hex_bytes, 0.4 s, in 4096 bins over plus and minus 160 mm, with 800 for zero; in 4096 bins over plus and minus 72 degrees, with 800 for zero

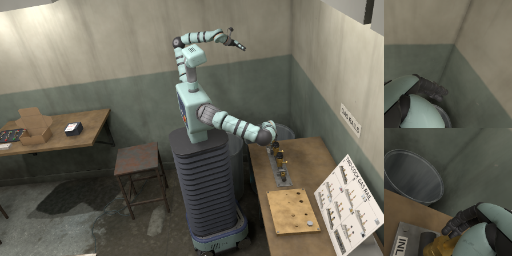R 351 1233 1667, 0 100 -1, 54 1 84, 36, tips 13 15 105, 17 63 105, 4 63 105. L 244 689 2018, 76 53 -37, -20 -36 -91, 81, tips 13 10 103, 18 -89 104, 3 -89 105. Base. Camera 1287, -8 53 85, 99 16 0

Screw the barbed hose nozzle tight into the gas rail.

7DE80B7F78097F742A8F28008008008008008008008008008027F4802800800800000800800800800800800800800800800800800
